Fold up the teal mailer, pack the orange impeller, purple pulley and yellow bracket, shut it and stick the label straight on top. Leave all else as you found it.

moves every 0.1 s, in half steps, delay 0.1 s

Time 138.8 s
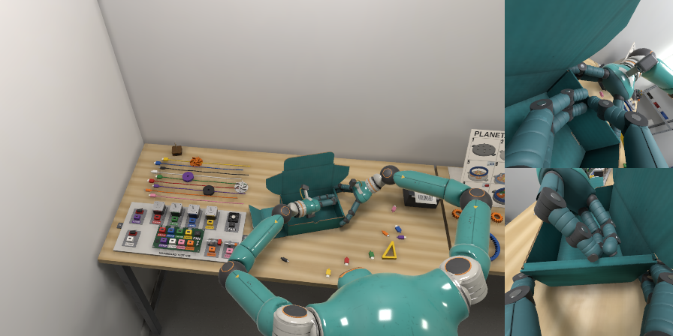C549 R566839495421560488486501599126t500420642i512582641m488577644e664783453 L561831497587525543547431445002t500508642i512489644m488490643e469810410

Lt500506502m500495503
L506508501t500504501i500498501m500495503
L506508501
L506510501t500499501i500501501
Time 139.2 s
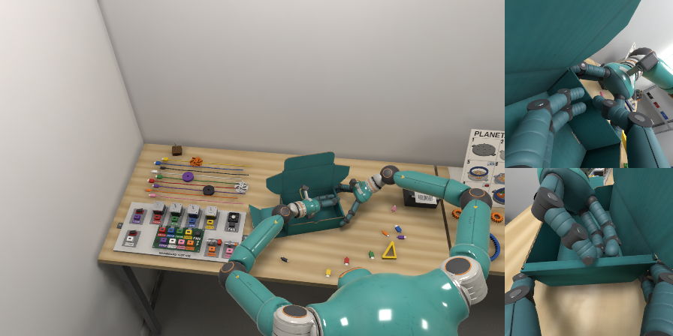C549 R566839495421560488486501599126t500420642i512582641m488577644e664783453 L561832497587525543547431445011t500515644i512485646m488488644e469811410

Li500501500
L504508499m500496502
hold
Lt500499500
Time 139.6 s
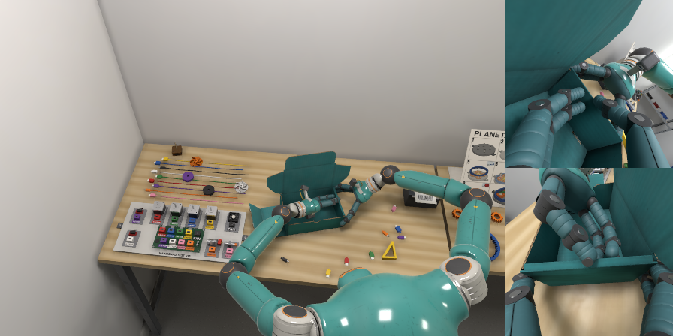C549 R566839495421560488486501599126t500420642i512582641m488577645e664783453 L561832497587524543546431445012t500515645i512486646m488487645e470812409

hold
L506506501i500499500m500496501
L506502501t500502500i500497500m500495501
L504500502t500504500i500495500m500494501
L504500502t500505500
L504500502t500505501i500497501m500495502
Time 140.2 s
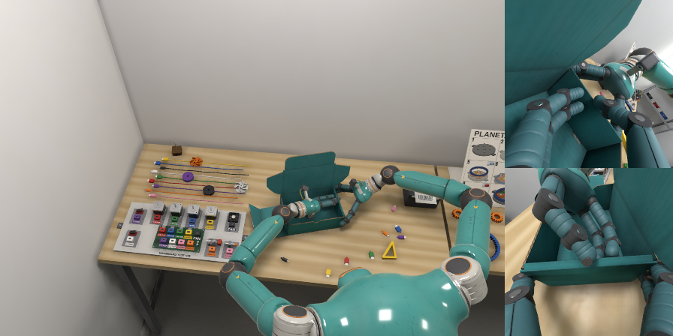C549 R566839495421560488486501599126t500420642i512582641m488577645e664783453 L561832497587524542546430445017t500517645i512483646m488485645e470811410

Lt500503500m500494502
Lm500494503
Lm500493503
L504500502500500500500
L505504504m500494503
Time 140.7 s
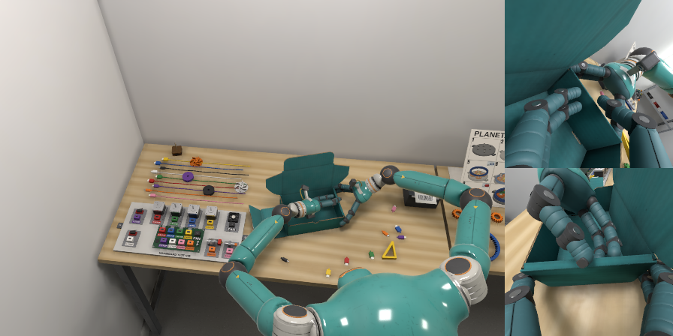C549 R566839495421560488486501599126t500420642i512582642m488577645e664783453 L561832497587525542547431445023t500521645i512481647m488482646e469811410

L505506504t500499500m500494503
L504508502
L504508502
L504508502
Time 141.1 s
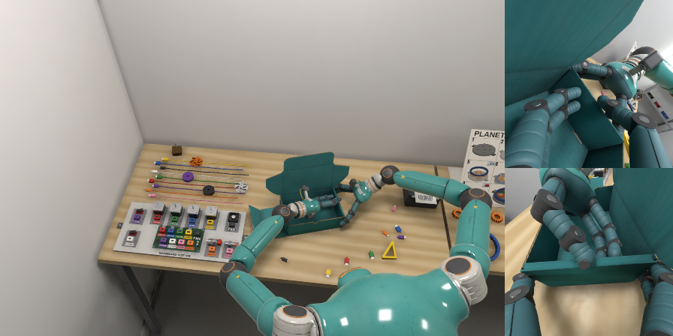C549 R566839495421560488486501599126t500420642i512582642m488577645e664783453 L561833497587525542547431445024t500521645i512481647m488480647e470811410

hold
L506506501m500496501
Rt500509504
hold
Lt500498500m500497501
L503504500
L502500499t500497500m500498501
L500496500
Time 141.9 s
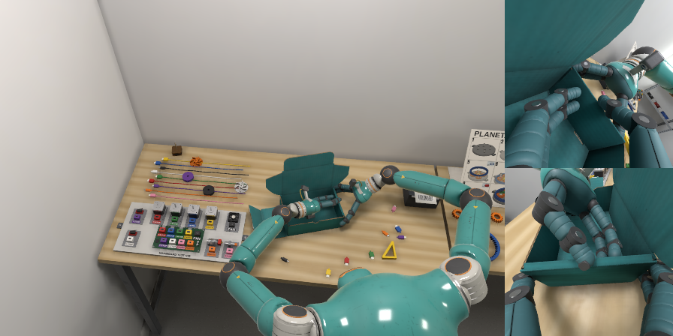C549 R566839495421560488486501599126t500420642i512582642m488577645e664783453 L561833497587525542547431445025t500521646i512481647m488478647e470811410

L498494501t500497499
L498494501m500501500
hold
Lt500501500m500503499
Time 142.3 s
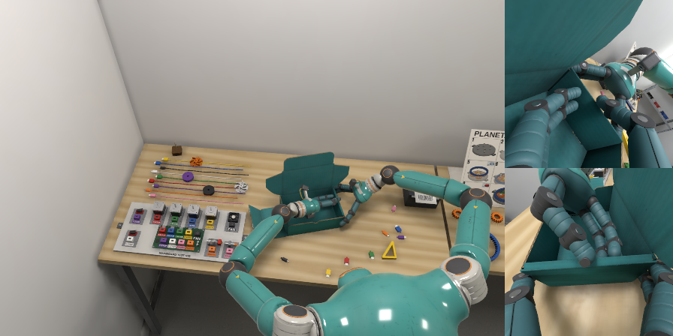C549 R566839495421560488486501599126t500420642i512582642m488577645e664783453 L561832497587525542547431445023t500519645i512481647m488477648e469811410

Lt500499500i500502500m500506499
Lt500495499i500505499m500507498
L500500500t500489496i500509497m500512496
Lt500486494i500512495m500514495
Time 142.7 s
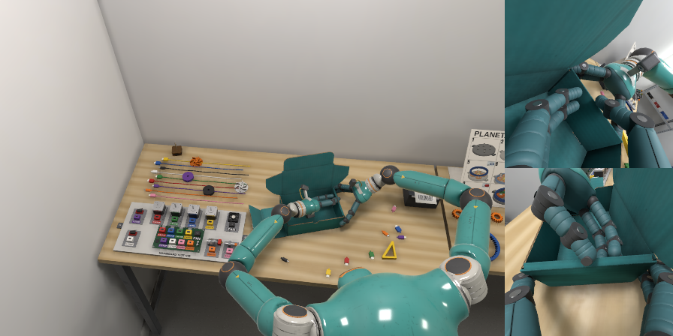C549 R566839495421560488486501599126t500420642i512582642m488577645e664783453 L561832497587525543547431445015t500515644i512485646m488481647e469811410

L500500500t500492497i500506497m500509497
Lt500499500i500501500m500504499
Lt500504502i500496502m500498501
Li500496503m500498502
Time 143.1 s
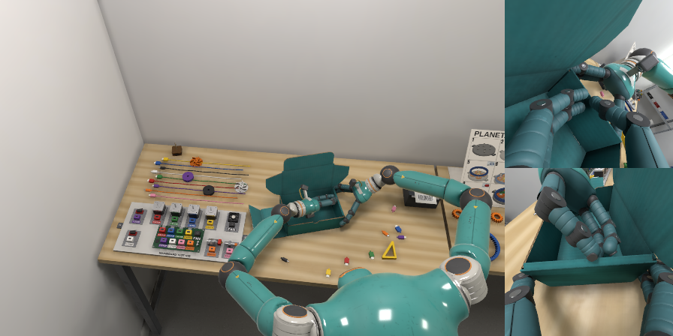C549 R566839495421560488486501599126t500420642i512582642m488577645e664783453 L561831497587525542547431445004t500510642i512490644m488488644e469811410

Lt500505502i500495502
Lt500505502i500496501m500497502
hold
L503500500t500503501i500498500
Lt500503501i500497501m500495502
L504500499m500494503
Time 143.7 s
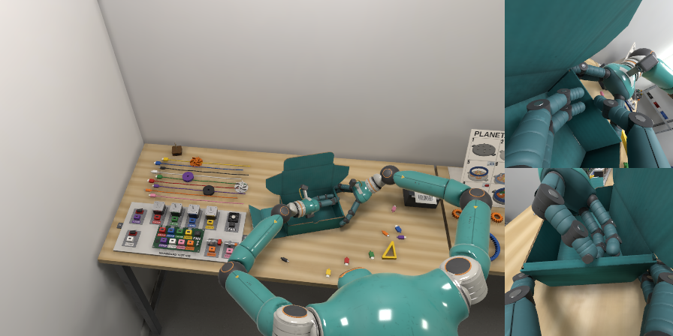C549 R566839495421560488486501599126t500420642i512582642m488577645e664783453 L561831497587525542547431445013t500516645i512485646m488487645e469811410

L507500500m500493502
L507502502m500493502
L507504502m500493502
Lm500493503
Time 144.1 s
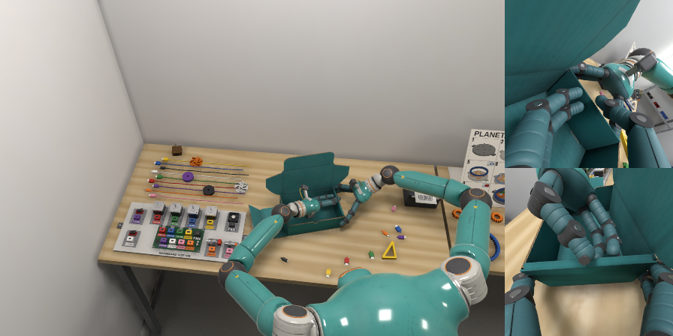C549 R566839495421560488486501599126t500420642i512582642m488577645e664783453 L561831497587525542547431445018t500518646i512483647m488484645e469810410

hold
hold
L504506502
L504508502
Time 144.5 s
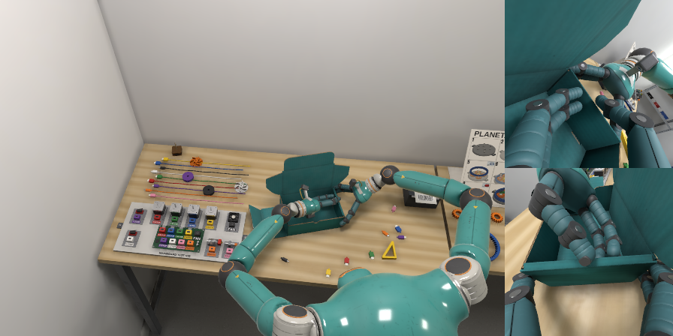C549 R566839495421560488486501599126t500420642i512582642m488577645e664783453 L561831497587525542547431445019t500518646i512483647m488483646e469811410

L506508501m500495502
L506508501
L504510499
L504512499
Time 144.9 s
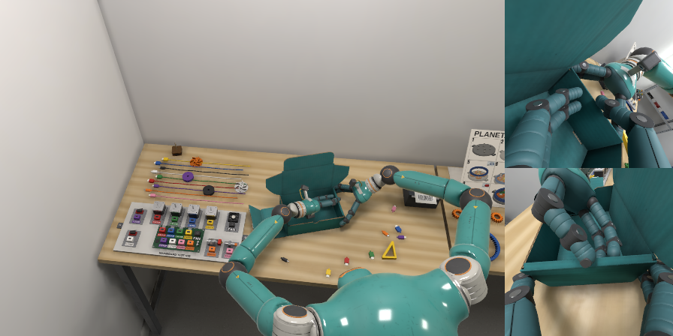C549 R566839495421560488486501599126t500420642i512582642m488577645e664783453 L561832497587525543547431445020t500519646i512483647m488481647e470811410

L506512501m500497502
L504514499m500498501
hold
Lt500497499m500499501
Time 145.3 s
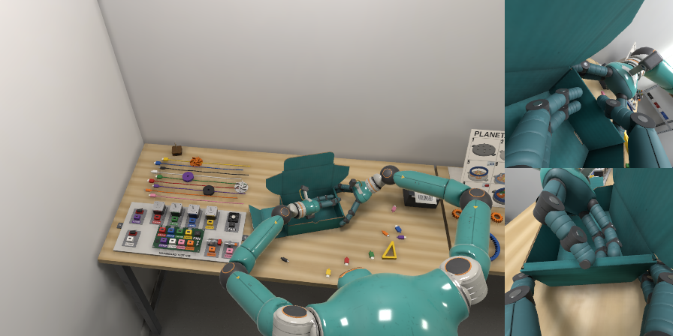C549 R566839495421560488486501599126t500420642i512582642m488577645e664783453 L561833497587524543547431445022t500521646i512483647m488480648e470812409

Lt500496499
hold
Lt500495499m500500501
L506514498m500501500
L506516498t500494498e506502501
L506518498t500493498e506504501
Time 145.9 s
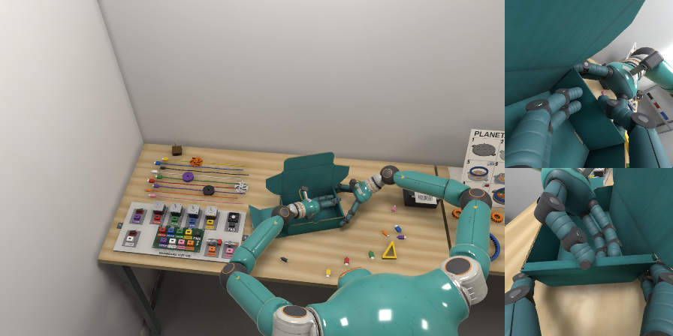C549 R566839495421560488486501599126t500420642i512582642m488577645e664783453 L561833497587524543546430445023t500522646i512483647m488481647e470812409

L506520498t500492498m500501500e506508498
L505520496m500501500e506508498
Lt500491498e504506499
Lt500490497
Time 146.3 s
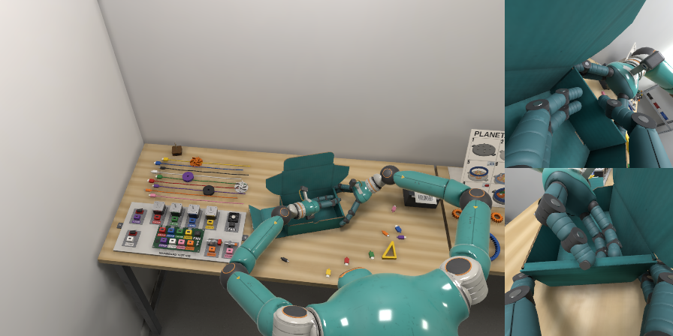C549 R566839495421560488486501599126t500420642i512582642m488577645e664783453 L561833497587524543546430445023t500522646i512483647m488482647e470812409

Lt500489497m500501500
hold
Lt500488496m500501499
Lt500488496m500502499
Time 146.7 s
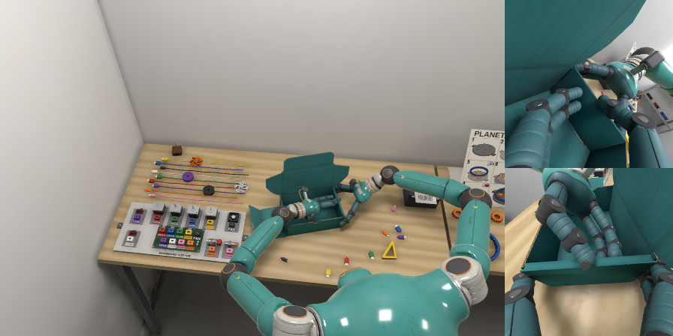C549 R566839495421560488486501599126t500420642i512582642m488577645e664783453 L561833497587524543546430445023t500522646i512483647m488481647e470812409

Lt500487496
L503518498t500487496
Lm500504499
Lt500487496
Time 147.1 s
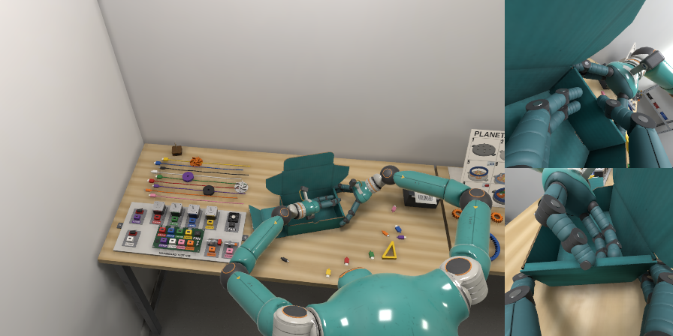C549 R566839495421560488486501599126t500420642i512582642m488577645e664783453 L561833497587524543546430445022t500521646i512483647m488480647e470812409

Lm500505499
Lt500486496
L503520498m500506499
L503522498
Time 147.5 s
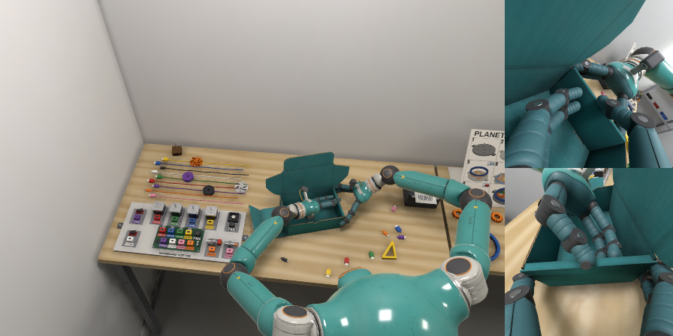C549 R566839495421560488486501599126t500420642i512582642m488577645e664783453 L561833497587524543546430445022t500520646i512483647m488480647e470812409

Lt500486495m500507499
Lt500485495
Lm500507499
Lm500508499
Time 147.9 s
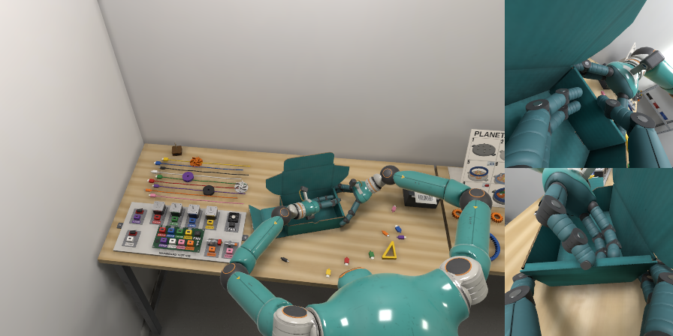C549 R566839495421560488486501599126t500420642i512582642m488577645e664783453 L561833497587524543546430445022t500520646i512483647m488480647e471812409

Lt500484495m500508498
L504522499
Lm500509498
Lt500483494m500509498
L504518499
L503508500t500482494
L498500501t500482493m500509497
L494498502
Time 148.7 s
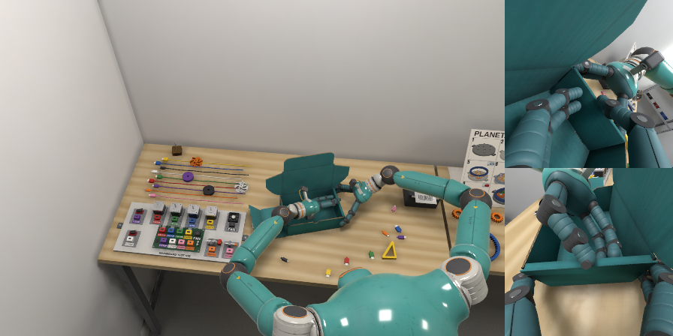C549 R566839495421560488486501599126t500420642i512582642m488577645e664783453 L561833497587524542546430445019t500518646i512483647m488481647e470811410

L488498501m500509497
L484500499t500491496m500502500
Rt500511505i500495503m500480506 Lt500496498m500495502
Lt500502501m500493502
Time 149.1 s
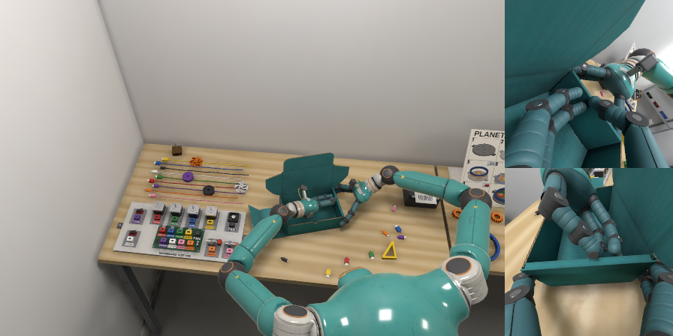C549 R566839495421560488486501599126t500420642i512581642m488577645e664783453 L559832497587525542546431445002t500505641i512483647m488489645e468811409

Lt500512505
R500500500500500500500 L500500500t500513505
hold
Lt500505501
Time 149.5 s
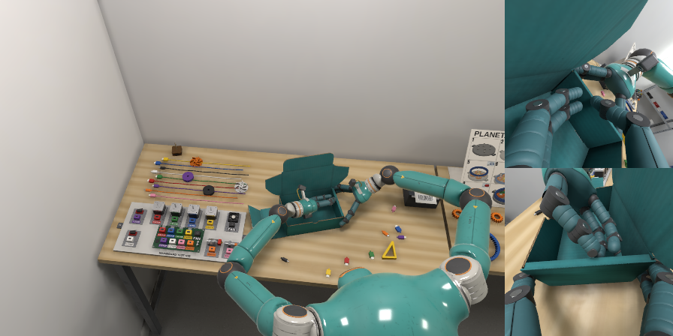C549 R566839495421560488486501599126t500419642i512581642m488576645e664782453 L559831497587525542546431445015t500515645i512483647m488483646e468810409

hold
hold
L485480494498500511500t500499500i500501500m500501500
L466456485497502525500t500492498i500506498m500506498
